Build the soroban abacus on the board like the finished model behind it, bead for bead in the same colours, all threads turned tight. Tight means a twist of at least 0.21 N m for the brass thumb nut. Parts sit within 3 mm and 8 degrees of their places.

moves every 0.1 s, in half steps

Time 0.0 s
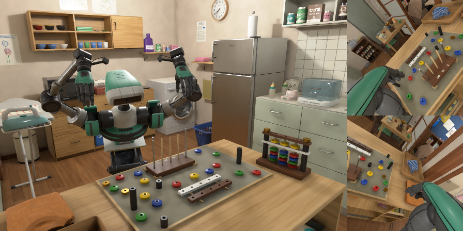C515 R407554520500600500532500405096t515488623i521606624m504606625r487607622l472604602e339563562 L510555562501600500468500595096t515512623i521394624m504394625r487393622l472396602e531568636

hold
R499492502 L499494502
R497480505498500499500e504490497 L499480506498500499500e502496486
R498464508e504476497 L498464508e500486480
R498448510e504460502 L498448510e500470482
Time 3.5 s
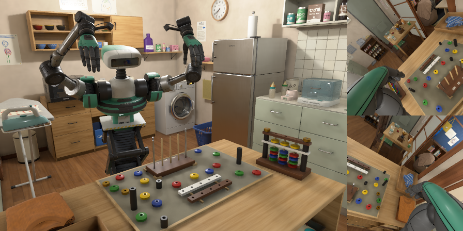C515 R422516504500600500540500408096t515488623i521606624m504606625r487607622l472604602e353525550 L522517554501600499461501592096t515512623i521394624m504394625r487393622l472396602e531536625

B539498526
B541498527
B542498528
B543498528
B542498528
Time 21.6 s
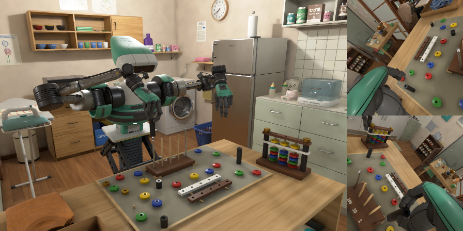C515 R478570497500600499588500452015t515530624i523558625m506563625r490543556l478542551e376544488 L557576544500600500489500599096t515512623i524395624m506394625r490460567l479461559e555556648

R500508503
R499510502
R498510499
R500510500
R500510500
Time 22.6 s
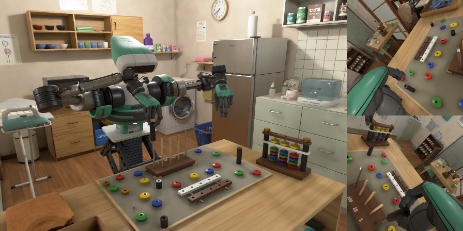C515 R478575498499600498588499452015t515530624i523558625m506563625r490543556l478542551e376545488 L557576544500600500489500599096t515512623i524395624m506394625r490460567l479461559e555556648

hold
hold
R500516500
R500536500
R499562502
R499576502e491526498
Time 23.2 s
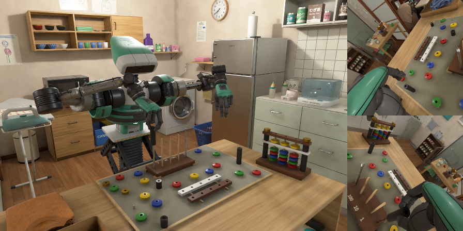C515 R478581498499600498588499452015t515530624i523558625m506563625r490543556l478542551e375548487 L557576544500600500489500599096t515512623i524395624m506394625r490460567l479461559e555556648

R499590502e491528498
R499592502e491526498
R499588502
R499574502
R499554502
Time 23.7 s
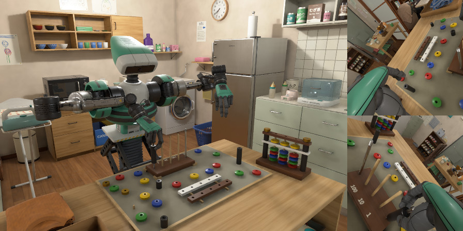C515 R478603498499600498588500452015t515530624i523558625m506563625r490543556l478542551e374555487 L557576544500600500489500599096t515512623i524395624m506394625r490460567l479461559e555556648

R499536502t499512497
R499518502
hold
hold
hold
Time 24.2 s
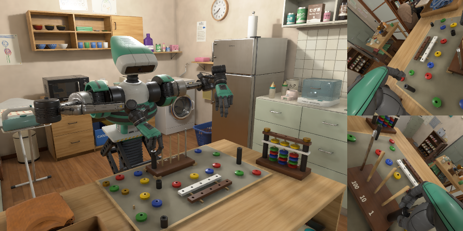C515 R478608498499600498588499452015t514530624i523558625m506563625r490543556l478542551e374557487 L558576544500600500489500599096t515512623i524395624m506394625r490460567l479461559e555556648

R500500500t500506498i500498499m500495498
R500502500t501500500i500499500m500499500
Rt500499500i500501500m500501500
Rt500499500i500502500m500502500
Rt500498500i500503500m500502500
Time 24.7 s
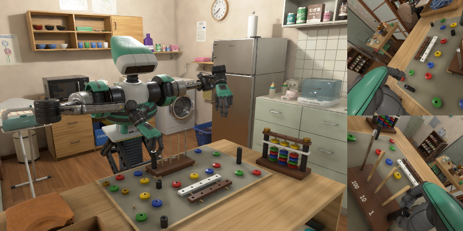C515 R478608498499600498587499452019t514528624i523559625m506565625r490543556l478542551e374557487 L557576544500600500489500599096t515512623i524395624m506394625r490460567l479461559e555556648

R500496500t500497500i500503500m500503500
R500484500t500492500i500511501m500508500r500498504l500498502
R500464500t501487500i500516501m500513500r500499503l501498503
R500434500i500516500r500498507l501498506
R500410500r500500504l500500504
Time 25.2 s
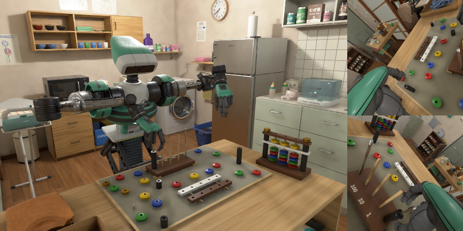C515 R478599498500600498587499452047t515516624i523577625m506578626r490541561l479539556e374555487 L557576544500600500489500599096t515512623i524395624m506394625r490460567l479461559e555556648

R500400500r500500504l500500502e502458504
R494406498r500500502l500500502
R473432493r500500502l501499503
R449466488
R429506482r500499502
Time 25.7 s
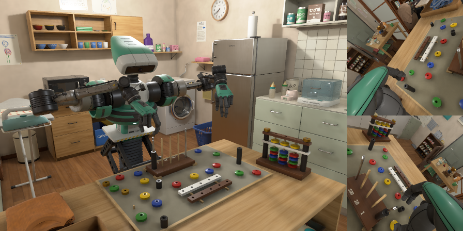C515 R472583496500600498588499452050t515514624i523579625m506579626r490541565l479539559e369549489 L558576544500600500489500599096t515512623i524395624m506394625r490460567l479461559e555556648

R420538481
R432570485503498500500
R456592492
R480608497
R494612498502500501500
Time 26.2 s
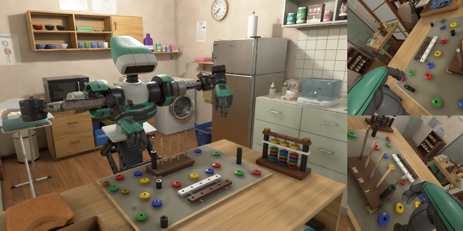C515 R460603493500600499588500453050t515514624i523579625m506579626r490540566l479539560e353558498 L557576544500600500489500599096t515512623i524395624m506394625r490460567l479461559e555556648

R500606500
R500596500
R499574502
R499550502
R500524500
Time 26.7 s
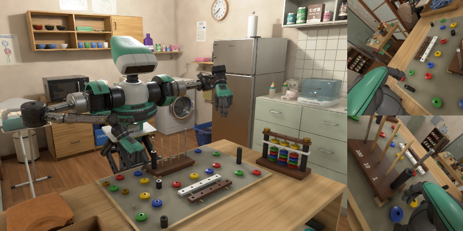C515 R459622493500600500588500452050t515514624i523579625m506579626r490540566l479539560e353564498 L557576544500600500489500599096t515512623i524395624m506394625r490460567l479461559e555556648

R500508500
hold
hold
hold
R501516498t500505500i500495500m500495500
R501534498501498498500e505498496
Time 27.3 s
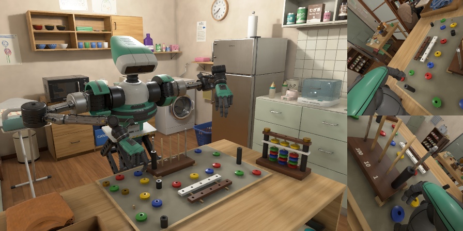C515 R459625493500600500588500452046t515516624i523577625m506577626r490540566l479539560e353564498 L557576544500600500489500599096t515512623i524395624m506394625r490460567l479461559e555556648

R501540498t500505500m500494500e505502496
R501530498t500504500i500496500m500494500
R499518502t500504500i500496500m500494500
Rt500504500i500496500m500494500
Rt500504500i500496500m500494500
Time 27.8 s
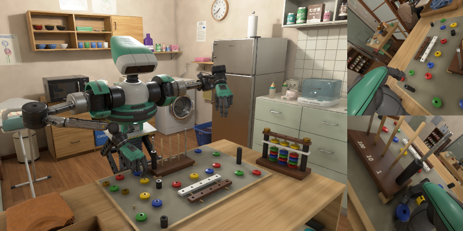C515 R460631493500600500588500453034t515521625i523571625m506569626r490540566l479539560e354565497 L557576544500600500489500599096t515512623i524395624m506394625r490460567l479461559e555556648

Rt500499500i500496500m500500499
Ri500496500m500500499
R500498500i500496500
R500482500t500507499i500500499m500496499
R500460500t501513498i500498499m500494499r500500498l500501498
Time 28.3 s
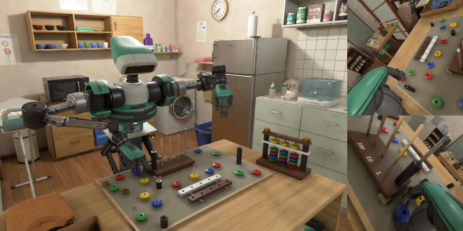C515 R460629493500600500588500453033t515520624i524568625m506569625r490540566l479539560e354564497 L557576544500600500489500599096t515512623i524395624m506394625r490460567l479461559e555556648

R501430498t501511498i500499499r500500497l501500497
R500406500499498502500t501511498i499497499
R500388500499494502500i499496499m500493498r500500497l501500497
R500380500500494500500t500511498i499495499r500500497
R504378501500494500500t500513497i499494499m500492497l500500497
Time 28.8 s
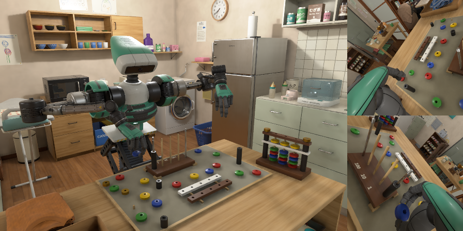C515 R460603493501600500590499456031t515522624i523568625m506569626r490540561l479539555e352560499 L557576544500600500489500599096t515512623i524395624m506394625r490460567l479461559e555556648

R514384505502494501500t501514497m500491497r500500497l500500498
R534398515502492501500l500500498e544460470
R557416527500492500500r500501497l500501498
R582444540500492500500
R600472549502494501500
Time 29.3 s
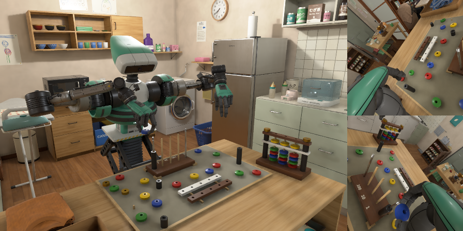C515 R470583498500600500592500461031t516522624i523568625m507568625r490541558l479540552e365551491 L557576544500600500489500599096t515512623i524395624m506394625r490460567l479461559e555555648

R608490552501494498500t500514497r499501499l500501499e621464460
R606500551501494498500e617468472
R590512544e599482484
R568522535501496498500r500501499l500501499e577496490
R537530520e542502496
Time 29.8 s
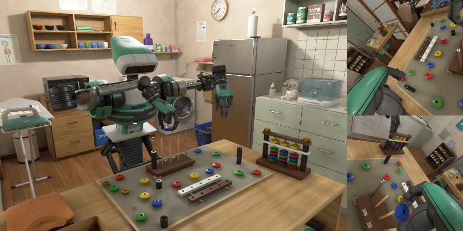C515 R494584509499600501594501465031t515522624i523568625m507568625r490542557l478541551e392545485 L558576544500600500489500599096t515512623i524395624m506394625r490460567l479461559e555556648

R514534508
R502522501498500499500
hold
hold
hold
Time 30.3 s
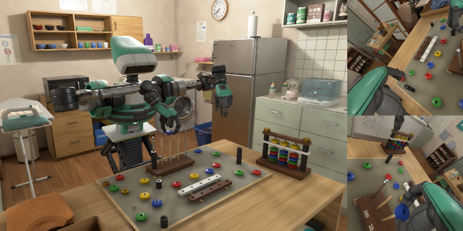C515 R496589511500600500594500466031t515522624i523568625m507568625r490542556l478542551e394546484 L557576544500600500489500599096t515512623i524395624m506394625r490460567l479461559e555556648

R501504498491500498500
R501510498486500499500
R500512500487500501500
R500512500
R500512500
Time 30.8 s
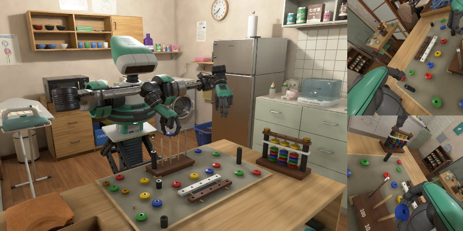C515 R496591510500600493594498466031t515522624i523568625m507568625r490542556l478542551e395546484 L558576544500600500489500599096t515512623i524395624m506394625r490460567l479461559e555556648

R500518500
R499532502
R499552502
R499572502
R500580500e502532494
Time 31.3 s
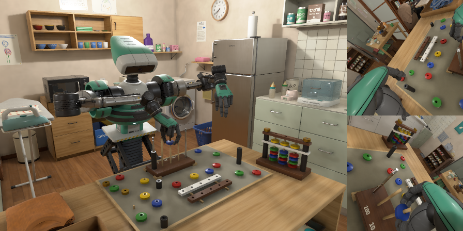C515 R496601510500600493594498466031t515522624i523568625m507568625r490542556l478542551e396550483 L557576544500600500489500599096t515512623i524395624m506394625r490460567l479461559e555556648

R500570500e505526496
R500548500
R499524502
R499508502
hold
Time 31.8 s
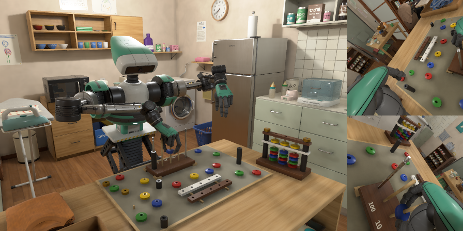C515 R496612510500600493594498466031t515522624i523568625m507568625r490542556l478542551e396555483 L557576544500600500489500599096t515512623i524395624m506394625r490460567l479461559e555556648

hold
R500500500t500507499i500497500m500495499
R500502500t501500500i500499500m500499500
Rt500499500i500501500m500501500
Rt500499500i500502500m500502500
Rt500498500i500503500m500502500
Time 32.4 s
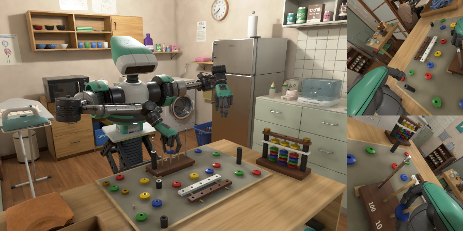C515 R496612510500600493594498466035t515520624i524570625m507570626r490542556l478542551e397555483 L557576544500600500489500599096t515512623i524395624m506394625r490460567l479461559e555556648

R500496500t500497500i500503500m500503500
R500482500t500493500i500508500m500509499r500500503l500499503
R500462500t500495500r500499504
R500430500i500506500r500497504l501498506
R500408500r500499505l500499504e491456506
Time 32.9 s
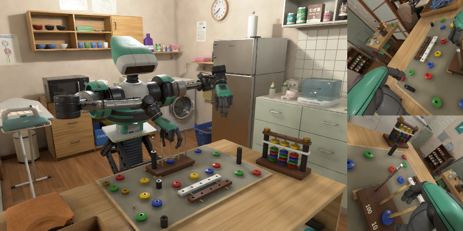C515 R496605510500600493594498466049t515514624i524578625m507579625r490541560l478540554e396552483 L557576544500600500489500599096t515512623i524395624m506394625r490460567l479461559e555556648

R500400497l500500503
R496410492r500500504l500500502
R489442467r500500502
R485470437r500500502
R477492406r500500502l501500501
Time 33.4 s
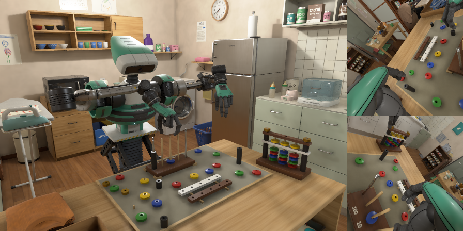C515 R494587502500600493594498466050t515514624i524579625m507580625r490540565l478540558e391546485 L558576544500600500489500599096t515512623i524395624m506394625r490460567l479461559e555556648

R473498391503502500500
R469500383e448516506
R471502384503502500500l500499501
R471508384
R471518384502504501500
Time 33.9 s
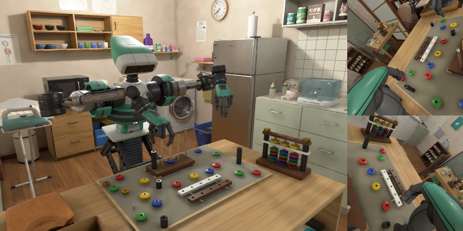C515 R486588473500600495594498465050t515514624i524579625m507580625r490540566l479539560e380551486 L557576544500600500489500599096t515512623i524395624m506394625r490460567l479461559e555555648

R471528387
R472538390503504500500
R473550395
R475558399503502500500e501516498
R477564403e511518496
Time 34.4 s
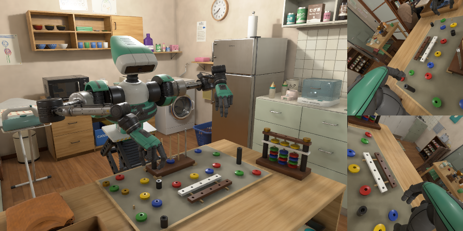C515 R480600447500600498593500462050t515514624i524579625m507580625r490540566l479539560e378556486 L557576544500600500489500599096t515512623i524395624m506394625r490460567l479461559e555555648

R477564403501504498500
R476566405
R473564405500502500500
R477564416502502501500
R482564430
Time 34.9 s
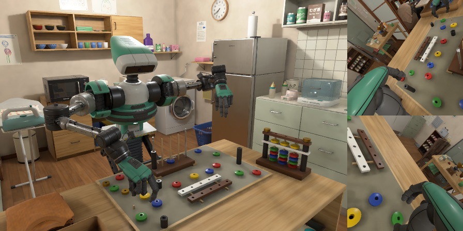C515 R474614426500600500592500461050t515514624i524579625m507580625r490540566l479539560e384563484 L557576544500600500489500599096t515512623i524395624m506394625r490460567l479461559e555556648

R491556458
R496544482
R500524497
R499510502
hold
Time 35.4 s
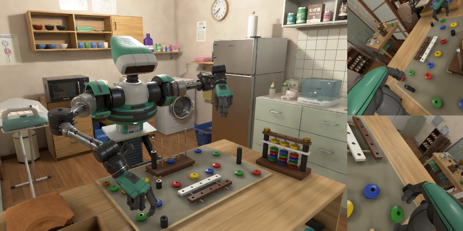C515 R473624420500600500592500461050t515514624i524579625m507580625r490540566l479539560e388567484 L557576544500600500489500599096t515512623i524395624m506394625r490460567l479461559e555556648

hold
hold
R500514503t500505500i500495500m500495500
R500528503
R500534503t500505500i500495500e502506501
R500526500t500504500i500495500m500495500
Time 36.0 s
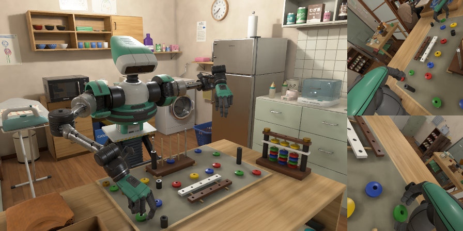C515 R473628421500600500592500461041t515518624i524574625m507575625r490540566l479539560e388569484 L557576544500600500489500599096t515512623i524395624m506394625r490460567l479461559e555556648

R500514500t500504500i500495500
Rt500504500i500495500m500496500
Rt500504500i500495500m500495500
Rt500499500i500495500
R500500500t500503500i500499500m499500500
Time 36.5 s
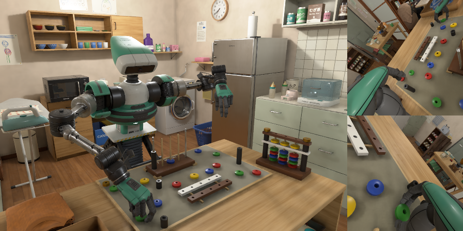C515 R473630421500600500592500461033t515521625i524569626m507570625r490540566l479539560e389569484 L557576544500600500489500599096t515512623i524395624m506394625r490460567l479461559e555556648

R500498500t500509498i500498499m499499499r500500498l500501499
R500484500t501516497i499496499m500497499r500500497l501500497
R501466506t501516496i499494498m500494498
R504446528i499492498m500492498r500500497l501501497
R508436553i499491498r500500497l501501497
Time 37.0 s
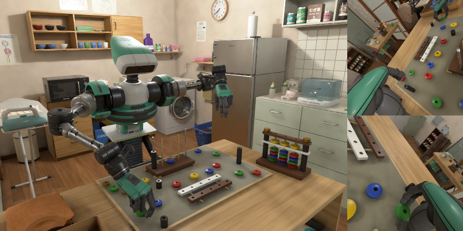C515 R474624422500600500592500460031t515524624i524569625m506571625r490540563l479539557e387567484 L558576544500600500489500599096t515512623i524395624m506394625r490460567l479461559e555556648

R513430577500498500500
R515430588r500500497l500500498
R516430593e463468510
R516432593501498498500t502515497r500501497l500500498e471466509
R514432595e477470508
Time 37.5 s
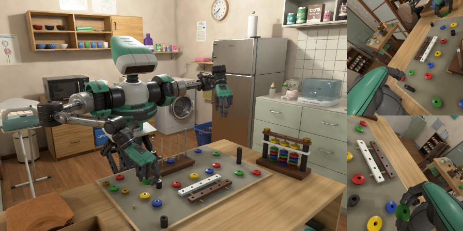C515 R477607443500600499592499461031t515523624i524568625m506570625r490540559l479540554e377559486 L557576544500600500489500599096t515512623i524395624m506394625r490460567l479461559e555556648

R513432594502496501500
R514432595r499501498l500501499
R516432593
R516436596500498500500
R516440599r500501499l500501499
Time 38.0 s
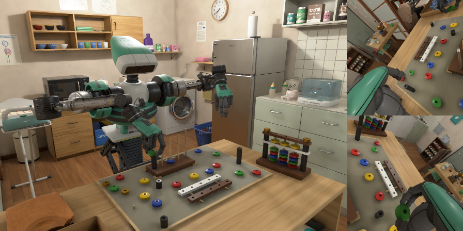C515 R481591467500600499593500463031t515523624i524568625m506570625r490541557l478541552e374553487 L557576544500600500489500599096t515512623i524395624m506394625r490460567l479461559e555556648

R516450603503496500500
R518462607e514476498
R518476610e524472498
R518488610
R514504592500498500500
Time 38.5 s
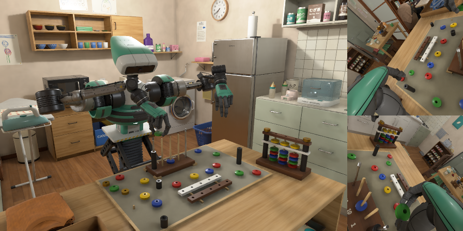C515 R485583494500600500593500464031t515523624i524568625m506570625r490542556l478542551e379547487 L557576544500600500489500599096t515512623i524395624m506394625r490460567l479461559e555556648

R509522572
R506532539
R501532516
R500520503
R500508500
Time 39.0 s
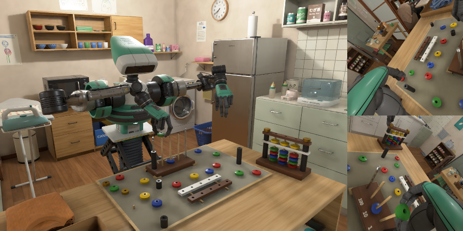C515 R486589503500600500594500465031t515523624i524568625m506570625r490542556l478542551e382548486 L557576544500600500489500599096t515512623i524395624m506394625r490460567l479461559e555556648

hold
hold
R500504500
R500508500
R499510502
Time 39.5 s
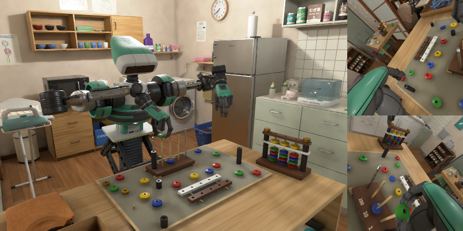C515 R487590503500600500594500465031t515523624i524568625m506570625r490542556l478542551e382549485 L557576544500600500489500599096t515512623i524395624m506394625r490460567l479461559e555556648

R500510500
R500512500
R500516500
R499532502
R499552502
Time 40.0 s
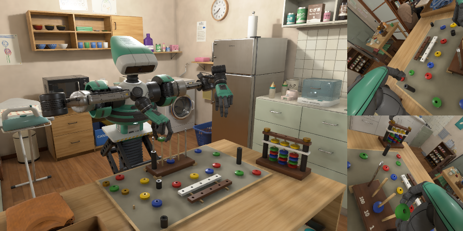C515 R486596503500600500594500465031t515523624i524568625m506570625r490542556l478542551e382551485 L557576544500600500489500599096t515512623i524395624m506394625r490460567l479461559e555556648

R499572502e500524497
R500580500e498526496
R500568500e500520497
R499548502
R499524502
